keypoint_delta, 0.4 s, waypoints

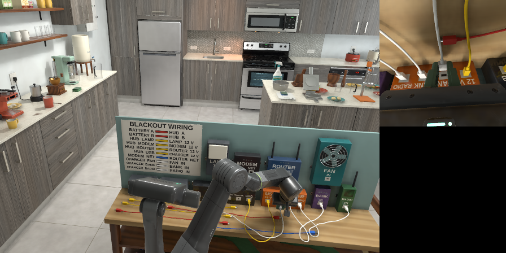R 472 931 1154, 6 86 50, -99 0 12, 16. Base. Camera 983, 1 40 92, 100 -2 0

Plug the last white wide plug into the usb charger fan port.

R503501523485498505517498501 B500500500
